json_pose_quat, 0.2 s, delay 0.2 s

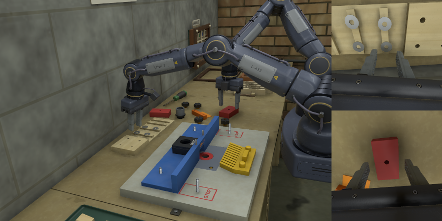R 413 -150 47, 0 0 -100, -96 28 0, 68. L 708 172 48, 13 -3 -99, 18 98 0, 36. Base. Camera 141 1087 503, 40 -85 -35, -91 -40 -6
{"right": {"position": [0.413, -0.150, 0.047], "rotation": [0.002, -0.599, 0.801, 0.002], "gripper": 0.068}, "left": {"position": [0.708, 0.172, 0.048], "rotation": [0.067, 0.092, 0.993, -0.007], "gripper": 0.036}, "base": [0.000, 0.000, 0.000]}

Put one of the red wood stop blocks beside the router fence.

{"right": {"position": [0.412, -0.149, 0.026], "rotation": [0.001, -0.602, 0.798, -0.002]}, "left": {"position": [0.707, 0.170, 0.028], "rotation": [0.068, 0.092, 0.993, -0.006], "gripper": 0.000}}
